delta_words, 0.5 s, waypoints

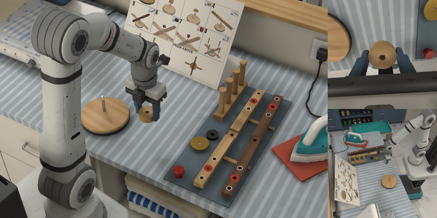R -72 1130 1129, 1 100 0, 84 -1 -55, 51. Camera 1261, -1 70 71, 100 2 0

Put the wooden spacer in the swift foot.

R left 144 down 4 away 105 cw 2 tipleft 1 close 10
